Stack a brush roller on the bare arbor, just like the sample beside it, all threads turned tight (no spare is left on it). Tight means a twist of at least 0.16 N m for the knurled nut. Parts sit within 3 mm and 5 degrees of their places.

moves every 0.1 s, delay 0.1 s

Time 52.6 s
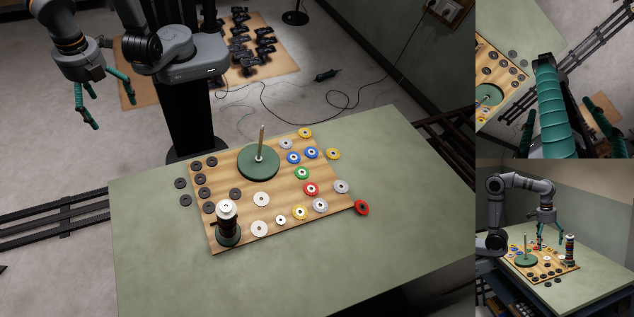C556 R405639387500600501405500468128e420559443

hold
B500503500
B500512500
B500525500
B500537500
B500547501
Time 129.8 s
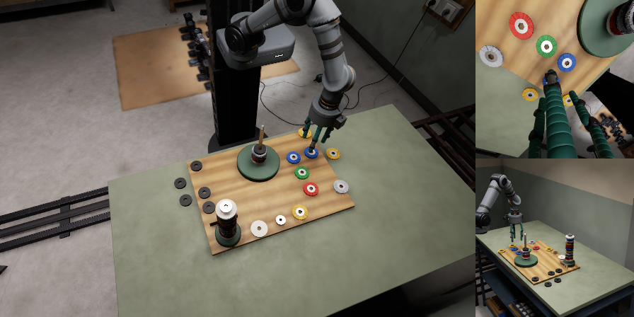C556 R574702405499600501401499484067e549586430

R545527507
R542523507
R533516506
R523510504
R512504502
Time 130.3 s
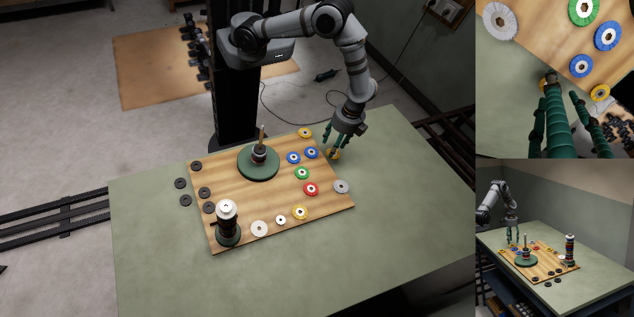C556 R597715409499600501401499484067e565597431

hold
hold
hold
R499511499
R498521498
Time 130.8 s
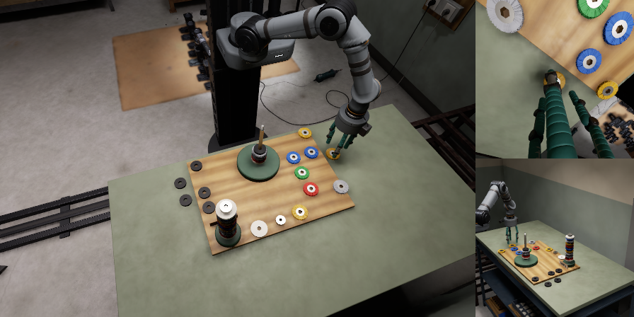C556 R598716409500600500401500484067e566598431

R498522498
R499515499500501499484
R500508500
R500503500
hold
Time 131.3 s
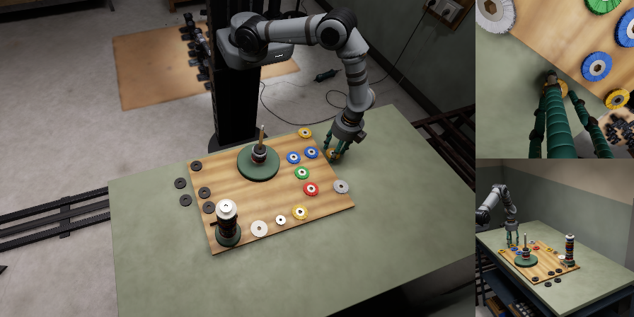C556 R597724409500600500401500485057e568603429

hold
hold
hold
R500490500
R496479500
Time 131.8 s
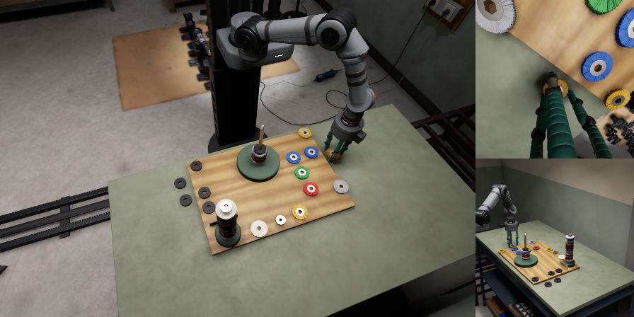C556 R597723409500600500401500485056e567602429

R483471497500499500500
R468470494500498500500
R459470492500497500500
R457471493501497501500
R458470493501496501500
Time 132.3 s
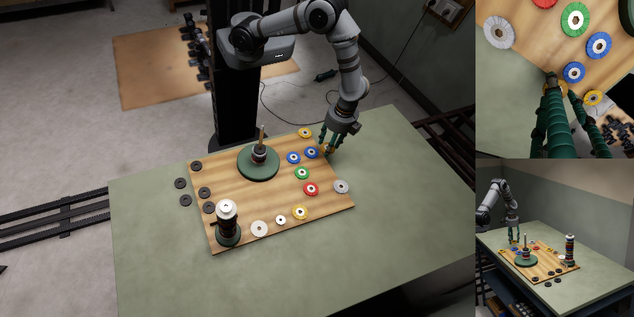C556 R583708406502600499402501481056e551587430

R459469493501495501500
R459467493501495501500
R460466493500496501500
R462465493500495501500
R462464493501495501500
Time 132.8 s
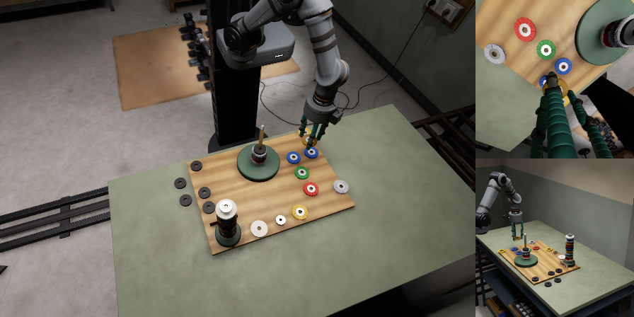C556 R561691402501600499404501473056e530574435

R463464493501495501500
R463464493500495501500
R463463493500495501500
R463463493501496501500
R462464492501496501500
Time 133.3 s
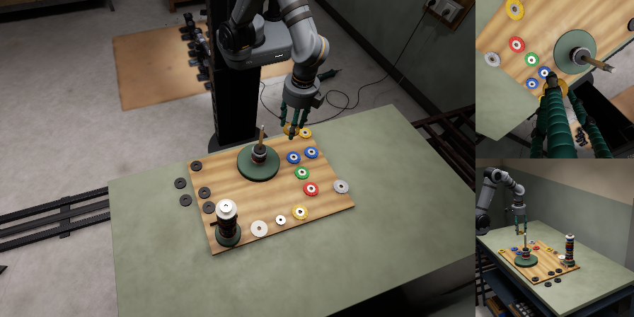C556 R539668398501600500407501463056e512565443

R461468492500496501500
R461477493500497501500
R463488493501498501500
R475502494
R489513496
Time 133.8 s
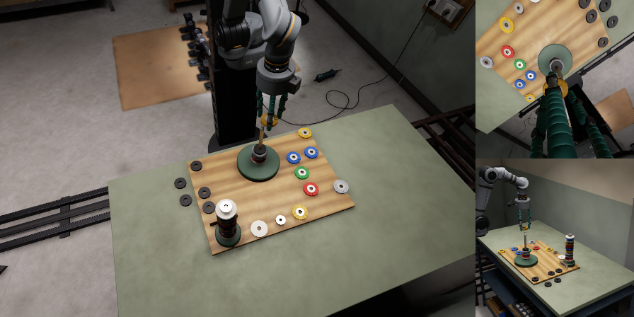C556 R519659395501600501409501459056e501563447

R498511499
hold
hold
hold
hold
